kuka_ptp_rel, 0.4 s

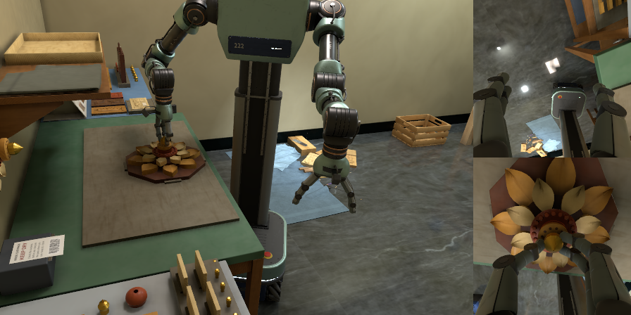R joints -27 39 133 34 -98 167, 279 -319 114, 0 0 -100, -78 -63 0, 20, tips 0 -18 145, 12 20 147, -12 17 146. L joints 51 0 47 0 -98 90, 655 237 161, 0 0 -100, 0 -100 0, 126, tips 0 75 145, 12 -74 147, -12 -74 147. Torso joints 773. Base. Camera 1506 77 720, -88 -9 -47, -13 99 5

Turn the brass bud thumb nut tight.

R: PTP_REL {A1 0.02, A2 -0.59, A3 0.02, A4 -0.67, A5 -0.41, A6 -35.47}
R: GRIP(27.6)
R: SET_thumb({thumb_x 0.0, thumb_y -13.1, thumb_z 3.1})
R: SET_index({index_x 0.0, index_y 12.1, index_z 2.4})
R: SET_middle({middle_x 0.0, middle_y 10.3, middle_z 2.3})
L: PTP_REL {A1 -0.03, A2 0.00, A3 0.08, A4 0.00, A5 -0.04, A6 0.00}
